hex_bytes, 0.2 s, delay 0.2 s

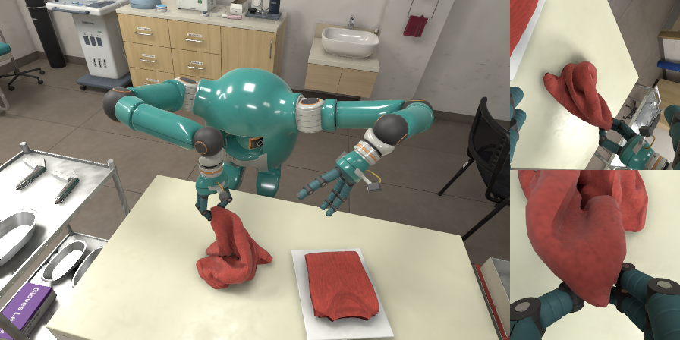R -78 651 573, 5 99 -9, -85 -1 -53, 0, tips 0 -6 141, 12 6 144, -12 8 145. L 176 519 506, -64 71 -31, -60 -71 -38, 126, tips 0 75 145, 12 -74 147, -12 -74 147. Base. Camera 1545, 3 64 76, 100 -5 0

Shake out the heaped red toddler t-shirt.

87D83466580395E802FFF800800800800800800800800800800800800800800800000800800800800800800800800800800800800
